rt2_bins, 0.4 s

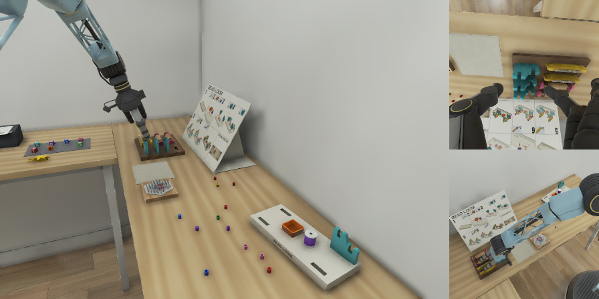R 702 430 127, 32 -8 -94, 24 97 0, 83, tips 0 -54 176, 30 124 157, 0 52 178, -30 123 159. Base. Camera 283 -665 529, 56 73 -40, 80 -61 2

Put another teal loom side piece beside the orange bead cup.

0 128 131 121 128 127 128 116 128 128 128 128 128 128 128 128 128 128 128 128 128 128 128
